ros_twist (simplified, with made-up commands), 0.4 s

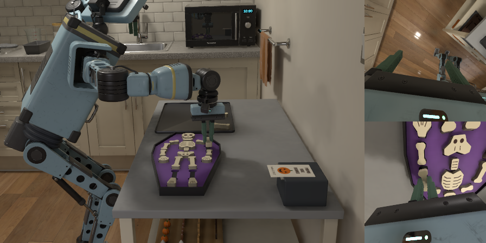R 401 -593 53, 0 -1 -100, -97 24 0, 11. L 376 440 321, 0 0 -100, 0 -100 0, 110. Base. Camera -89 -1840 555, 29 91 -31, 95 -31 -3

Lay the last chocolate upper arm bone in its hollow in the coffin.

right_twist: {linear: {x: -0.001, y: -0.003, z: -0.008}, angular: {x: 0.00, y: 0.00, z: 0.00}}
right_gripper: {position: 0.008}
left_twist: {linear: {x: 0.000, y: 0.000, z: 0.000}, angular: {x: 0.00, y: 0.00, z: 0.00}}
left_gripper: {position: 0.110}
cmd_vel: {linear: {x: 0.000, y: 0.000}, angular: {z: 0.000}}
